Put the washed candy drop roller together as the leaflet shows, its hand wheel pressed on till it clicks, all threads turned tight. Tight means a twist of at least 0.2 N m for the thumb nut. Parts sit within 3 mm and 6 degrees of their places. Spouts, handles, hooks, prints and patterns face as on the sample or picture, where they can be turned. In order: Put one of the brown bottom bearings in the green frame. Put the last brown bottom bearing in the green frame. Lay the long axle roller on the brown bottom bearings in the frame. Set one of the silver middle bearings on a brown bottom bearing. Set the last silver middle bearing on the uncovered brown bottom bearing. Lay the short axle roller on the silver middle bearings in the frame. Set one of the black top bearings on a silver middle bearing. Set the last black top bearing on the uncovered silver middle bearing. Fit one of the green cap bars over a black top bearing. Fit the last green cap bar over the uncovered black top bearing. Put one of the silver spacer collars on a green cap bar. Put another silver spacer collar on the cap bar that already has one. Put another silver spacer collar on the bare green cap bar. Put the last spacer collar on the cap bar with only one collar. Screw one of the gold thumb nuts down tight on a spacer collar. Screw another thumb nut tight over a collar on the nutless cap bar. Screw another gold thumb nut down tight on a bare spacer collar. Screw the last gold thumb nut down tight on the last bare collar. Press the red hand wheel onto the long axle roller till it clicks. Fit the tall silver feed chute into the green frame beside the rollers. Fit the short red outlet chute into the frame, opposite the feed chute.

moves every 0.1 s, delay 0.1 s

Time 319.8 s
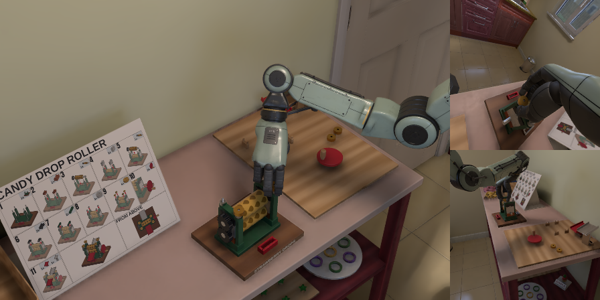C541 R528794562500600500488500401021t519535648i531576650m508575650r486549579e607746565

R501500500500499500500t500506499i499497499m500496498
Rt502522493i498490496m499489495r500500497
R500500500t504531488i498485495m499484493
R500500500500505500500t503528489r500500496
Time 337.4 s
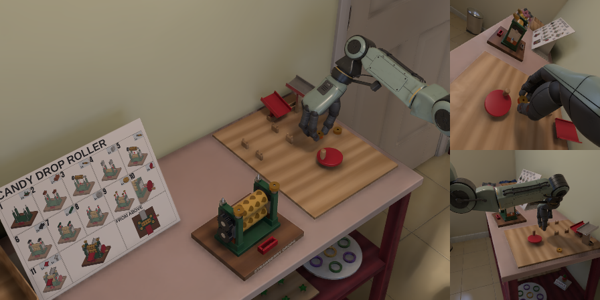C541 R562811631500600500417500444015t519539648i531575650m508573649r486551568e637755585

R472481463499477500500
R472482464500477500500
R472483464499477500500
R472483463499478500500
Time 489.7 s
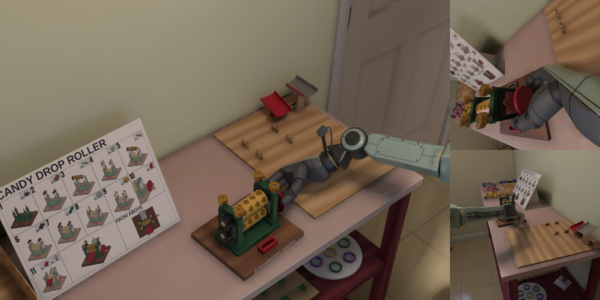C541 R529818572441524423445557560080t520506649i531605650m508607650r487547579e653766554

R508499507
R515499513r500500499
R519498517r501499496
R517498515r501499495
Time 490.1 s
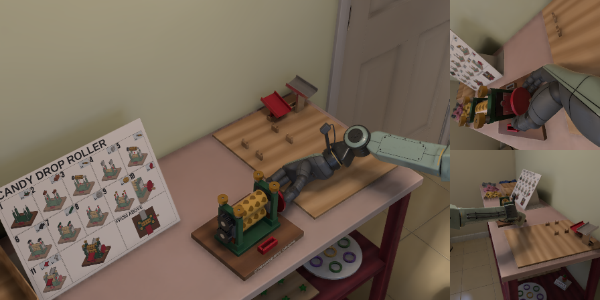C541 R534818577441523423444557560079t520507649i531605650m508605650r486549584e655767554

R511499511r500500497
R505500506
hold
hold
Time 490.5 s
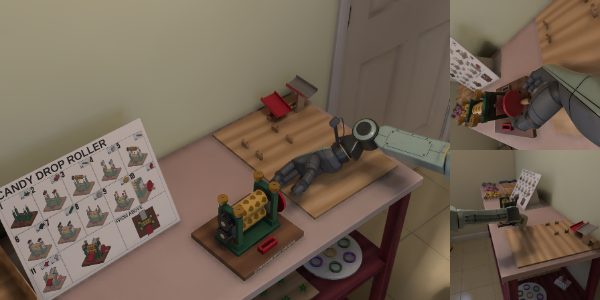C541 R538818581441523423444557560079t520507649i531605650m508605650r486549580e656767554

hold
hold
R500499500
hold
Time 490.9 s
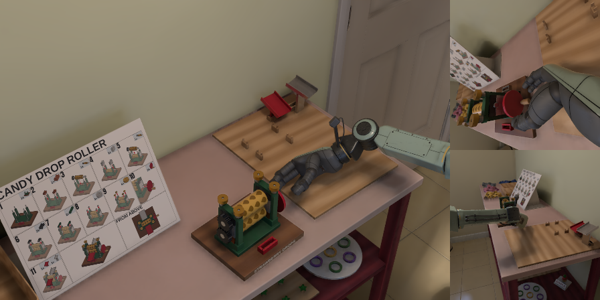C541 R538817581441523423444557560079t520507649i531605650m508605650r486549580e656767554

Re501506499
Re502510499
Re502511498
Re502511499
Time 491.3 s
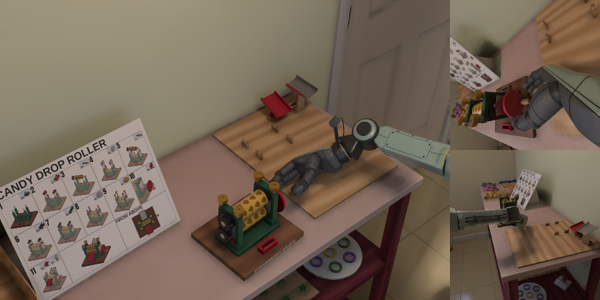C541 R538817581441523423444557560079t520507649i531605650m508605650r486549580e657770554

Re502513499
R500499500e502516498
Re502517498
Re502518499
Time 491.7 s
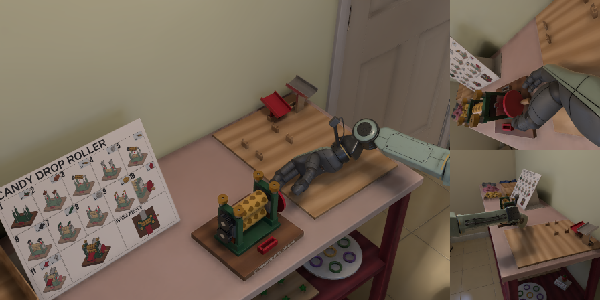C541 R538817581441524423444557560079t520507649i531605650m508605650r486549580e658777553

Re501519499
Re501520499
Re500520500
Re500520500
